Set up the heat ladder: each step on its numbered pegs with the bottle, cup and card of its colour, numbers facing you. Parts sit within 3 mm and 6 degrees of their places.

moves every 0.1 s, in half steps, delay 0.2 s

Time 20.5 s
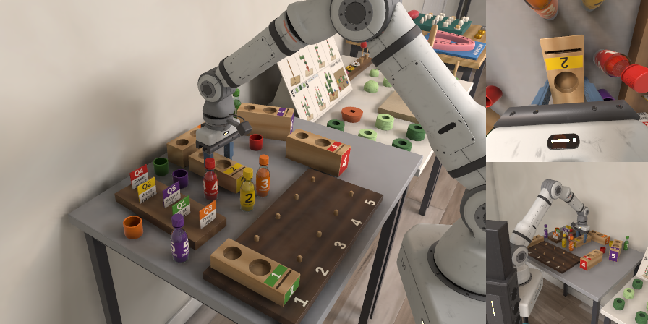C533 R488652477500600500436500423058e552542435

R512388476
R525396444
R540410412500498500500
R550440388500496500500
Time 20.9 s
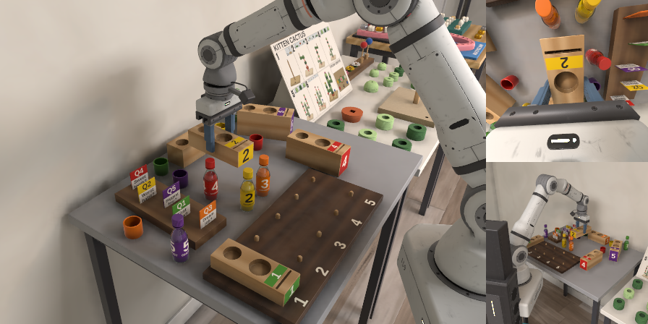C533 R489630475500600500436500423058e559533429

R554474378500494500500
R556502374
R556518374499496498500
R556534374499496498500
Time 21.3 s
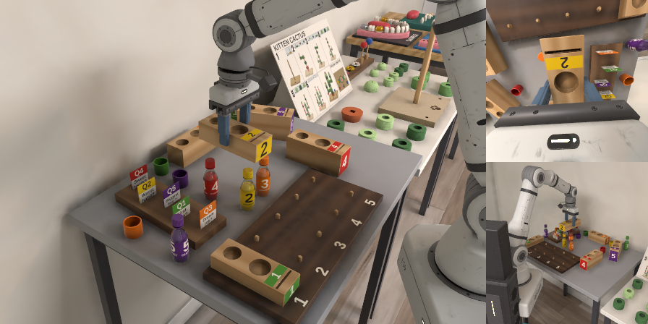C533 R499617453500600501438500422058e574521415

R554550375497494499500
R553564380
R550572393498496501500
R536572423
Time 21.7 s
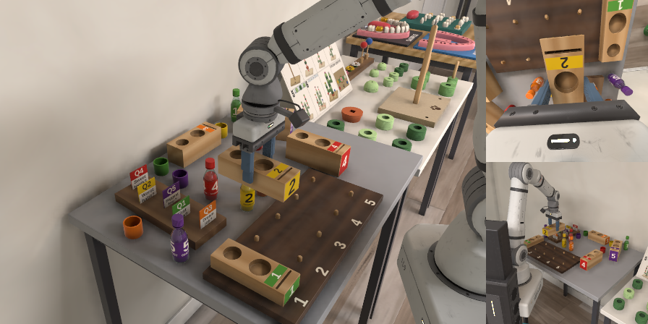C533 R511624427500600500441500420058e585515404

R521566453
R508554480
R503540494
R502522499
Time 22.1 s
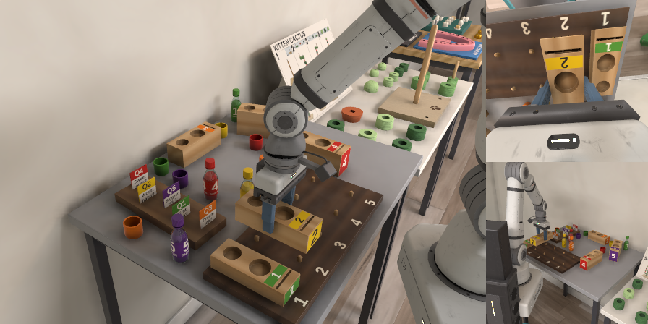C533 R519639410500600500442500419058e585515400

R500510500
hold
hold
hold
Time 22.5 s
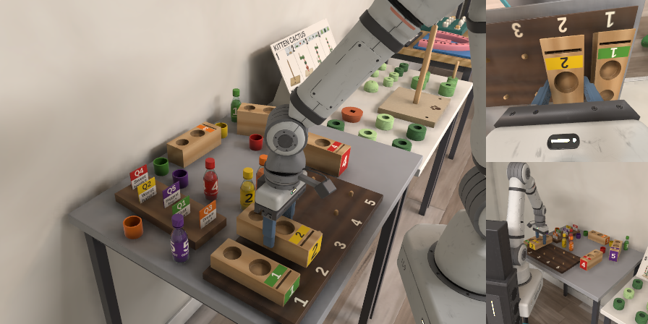C533 R520645409500600500442500419058e580517400

R500500500
R502504499
R502508499
R500508500
R500510500
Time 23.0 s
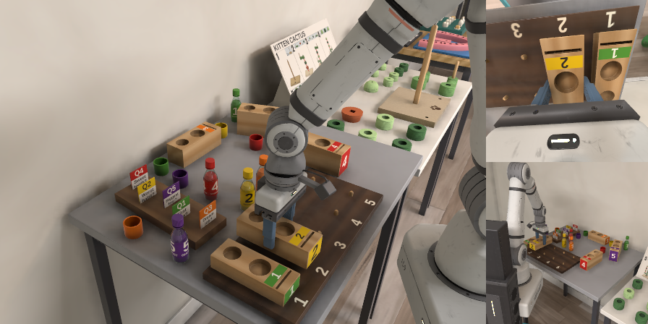C533 R520646409500600500442500419058e580517400

R500510500
R500510500
R501512502
R499510503
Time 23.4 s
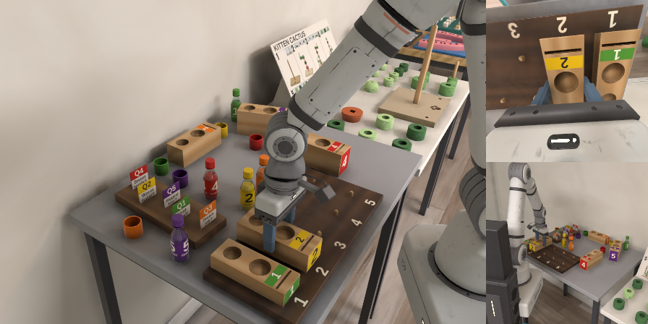C533 R520648409500600500442500419058e578517401

R499504503
R499502503502500499500
hold
hold
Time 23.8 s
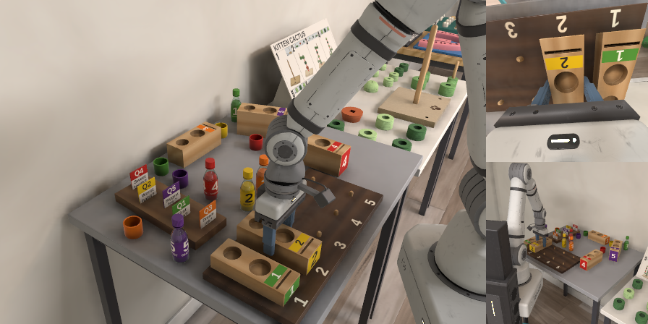C533 R520650409500600500442500418058e576518401

R501502502500500500510
hold
R500500500
R500498500
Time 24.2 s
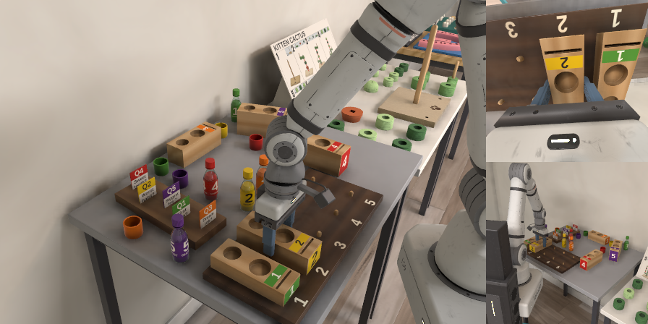C533 R520650409500600500442500418059e576518401

hold
hold
hold
R500486500500500500508
R498468501
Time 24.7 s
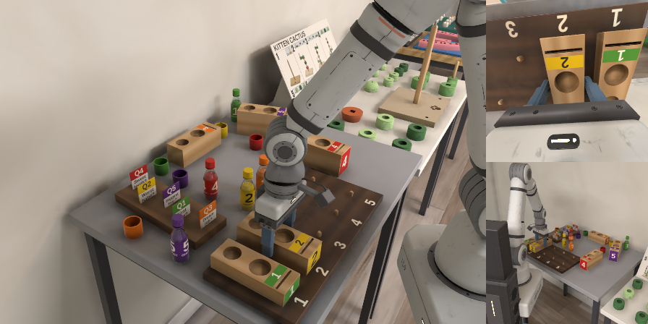C533 R520650409500600500442500418068e576518401

R496438509500496500500
R490414523500490500500
R474412554500476500500
R459430586500462500500
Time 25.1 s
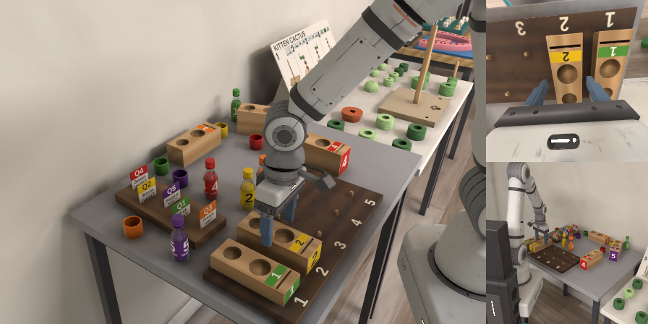C533 R520643410500600500443500418076e581516400

R446462609500454500500
R443486620502448499500
R442498623502446499500
R442502623502446499500
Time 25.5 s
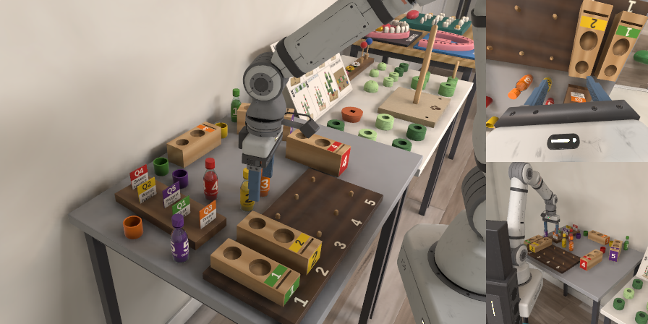C533 R510628429500600499470499405076e583516404

R442502623502446499500
R440504623503446501500
R440508623501446502500
R440512623500446500500
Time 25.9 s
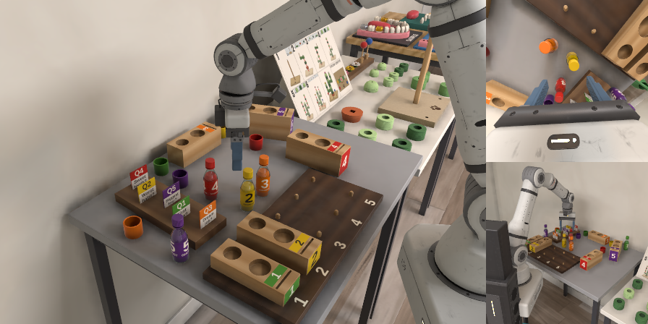C533 R497627455501600500509500400076e570523416

R440520623502446499500
R440528623503446501500
R441534621501446502500
R442538618501448502500
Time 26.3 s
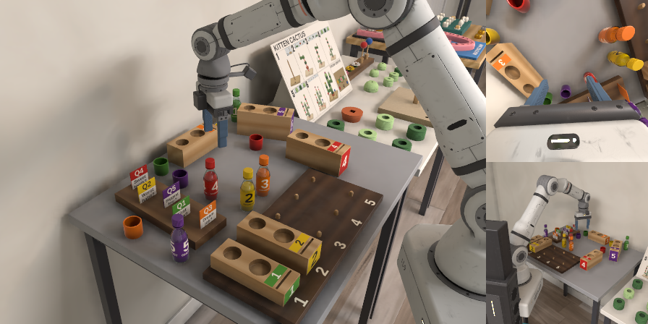C533 R484630481501600499547499412076e557536431

R449540605503454501500
R458538585503462501500
R473530552501476502500
R488524524501488502500
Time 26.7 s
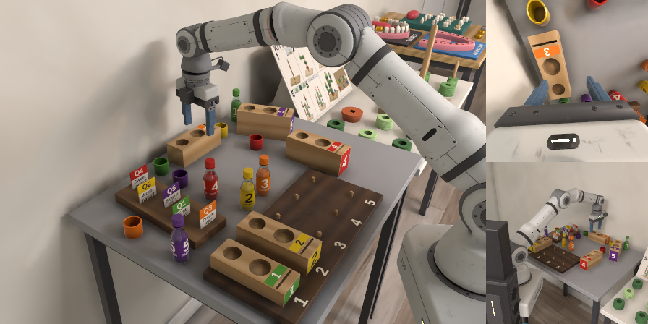C533 R472637504501600500575499434076e545557447

R497512506
hold
hold
hold
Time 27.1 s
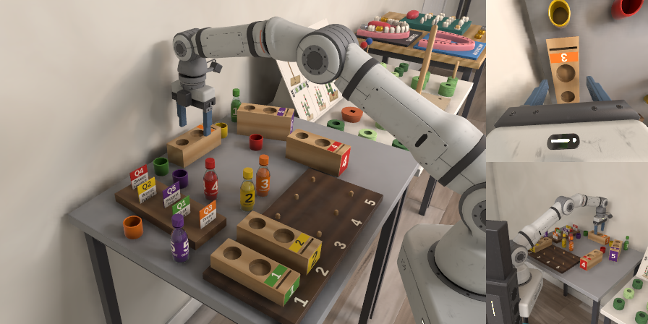C533 R470641509500600500581500441076e541568452

hold
R498504501
R496510502500502500500
R498522501
R500532500
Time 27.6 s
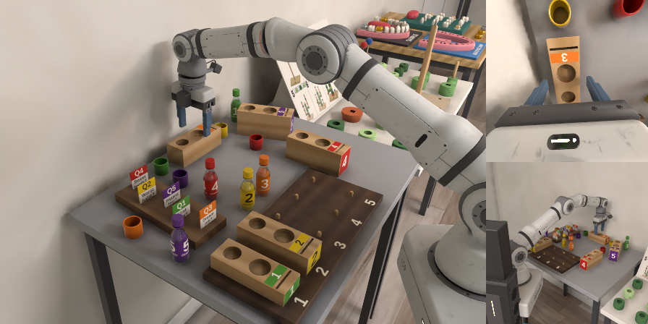C533 R470642510500600500580500441076e541568452

R500536500
R500536500
R500526500
R500514500
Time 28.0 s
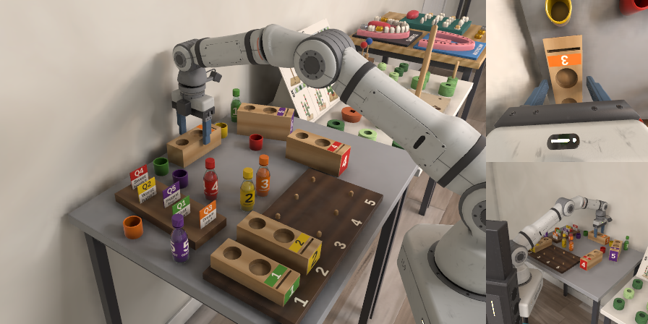C533 R469649510500600500580500440076e540570453

hold
hold
R500498500500500500474
hold
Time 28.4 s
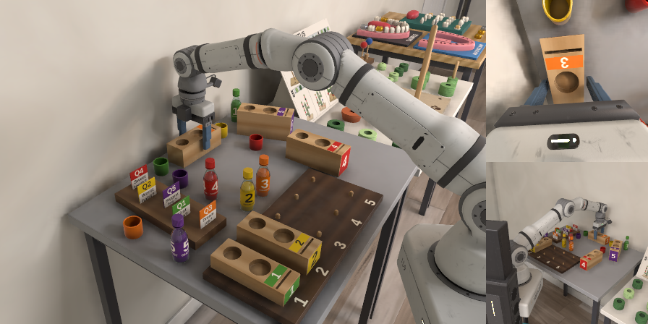C533 R469652510500600500580500440076e540572453

R502500499
hold
R500500500
hold
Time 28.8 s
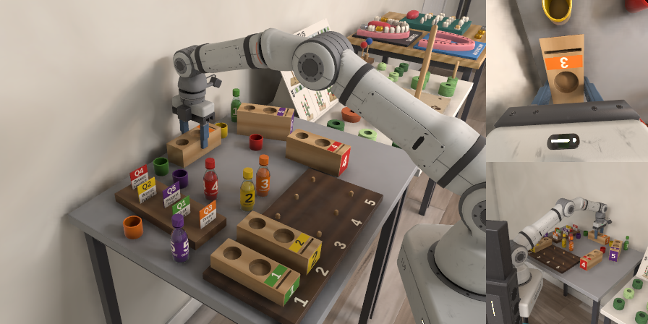C533 R469652510500600500580500440058e540571453

hold
hold
R500486500
R502468499
R507434492500504500500
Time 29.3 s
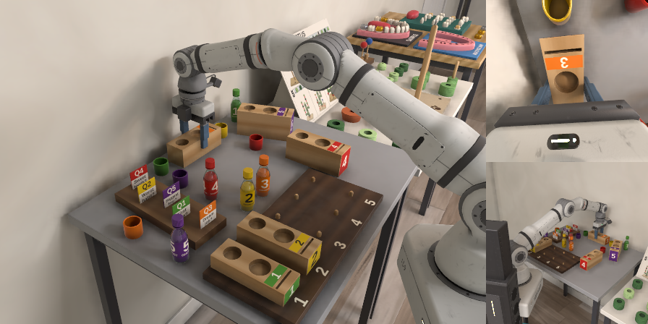C533 R469651510500600500580500440058e540572453

R516404478500512500500
R535388450500526500500
R556392421500540500500
R573412401500552500500
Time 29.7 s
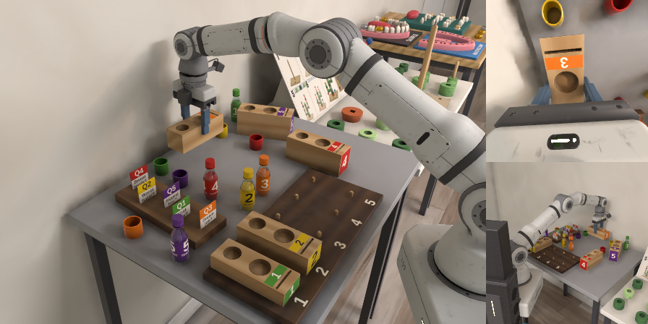C533 R472637506500600500576500435058e542564451

R580436393500556500500
R582466390499558498500
R582486388497558499500
R582498390497558499500
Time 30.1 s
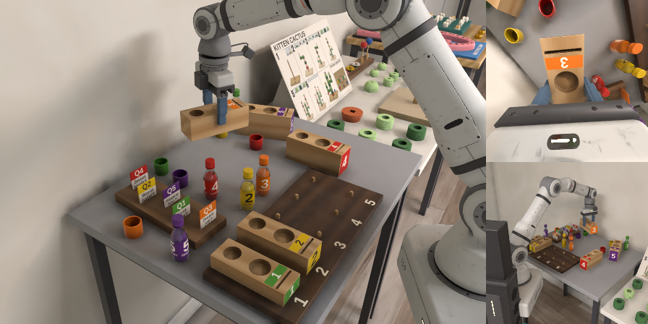C533 R487620486499600501546501411058e557537436

R582498390499560498500
R582498390499560498500
R580500389498558501500
R582500388498558501500
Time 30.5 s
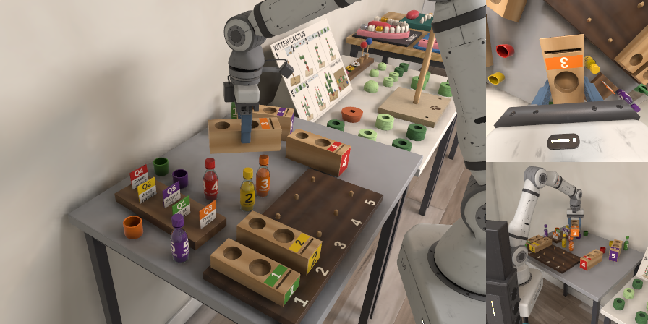C533 R503620465500600501510501400058e574522420

R582500390497558499500
R576512395499556498500
R568528406499550498500
R548552432497536499500
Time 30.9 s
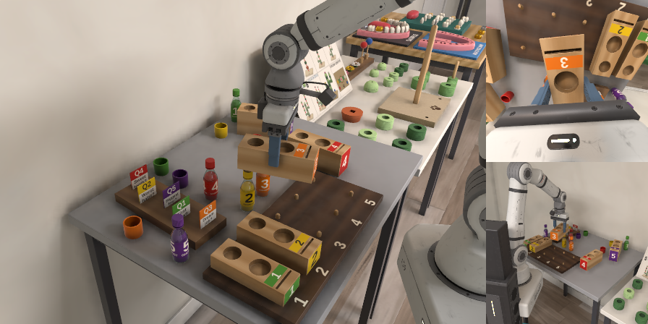C533 R523621439500600500463500407058e591514406

R529572460498520501500
R512578485
R504570495500502500500
R500546500
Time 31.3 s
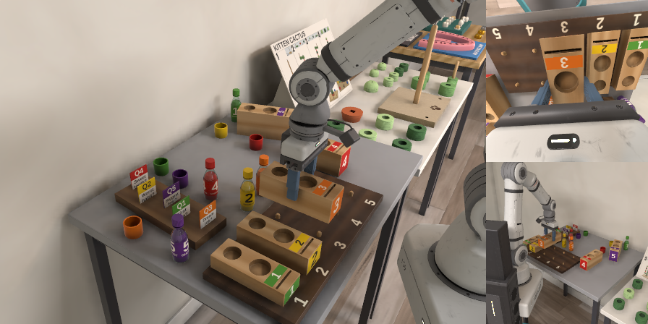C533 R532633427500600500443500418058e597513401

R500522500
R500506500
hold
R500498500
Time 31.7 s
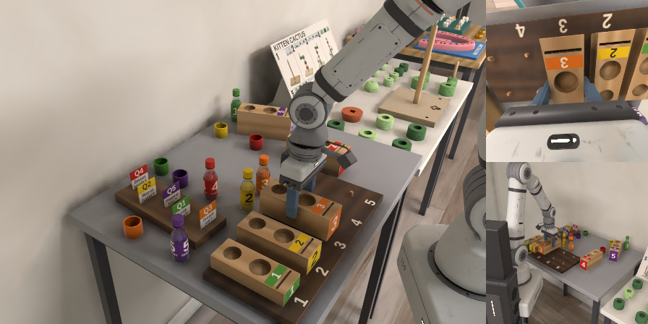C533 R532642427500600500442500418058e590514404

hold
hold
hold
R502500499
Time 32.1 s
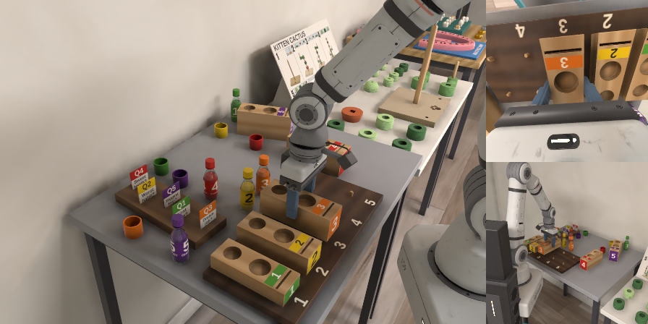C533 R532642427500600500442500418058e590514404

R501504497499502498500
R501506497
R500508500500500500500
R502508499
R500510500
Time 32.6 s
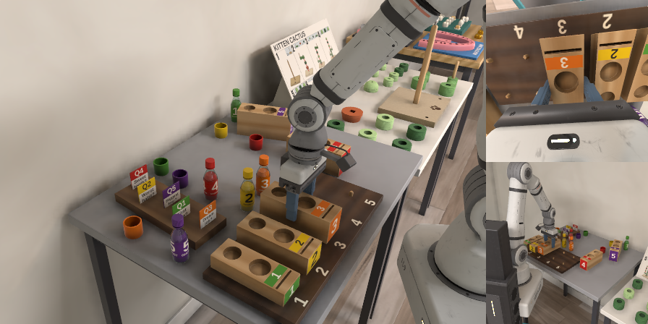C533 R532643426501600500442500419058e589515405

R500510500
R500508500
R500506500
R500504500
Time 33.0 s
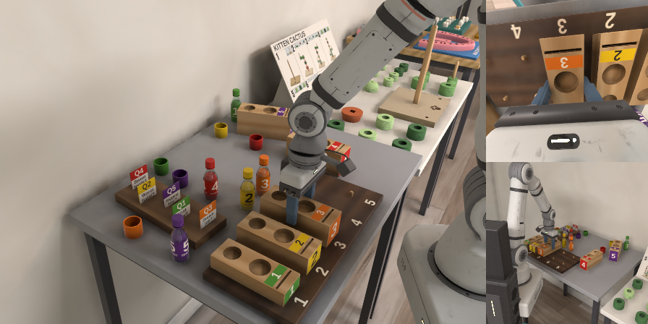C533 R532646426500600500442500419058e587515405

hold
hold
R500500500500500500510
hold
hold
